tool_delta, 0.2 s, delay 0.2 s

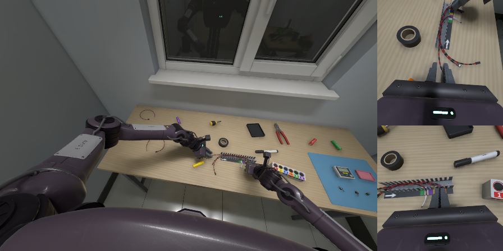R 350 688 287, 11 76 65, 99 0 -16, 3. L 128 692 344, 67 74 -5, -8 0 -100, 16. Camera 711, 0 77 63, 100 0 0

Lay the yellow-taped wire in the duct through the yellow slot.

R501500500500500500508 L501500500500500500500
